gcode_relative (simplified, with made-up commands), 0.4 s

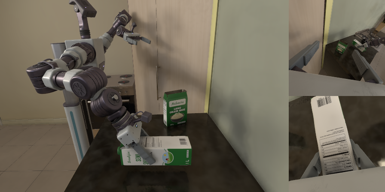R 426 -706 967, 56 -5 -82, -10 -100 -1, 67. L 427 -67 1301, 60 -73 -32, -77 -64 1, 104. Camera 410 -1129 1331, 1 94 -35, 100 -3 -6

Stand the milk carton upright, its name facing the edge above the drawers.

T1 G91 G1 X-2.3 Y7.9 Z4.5 A2.4 B2.1 C-1.4 S61.0
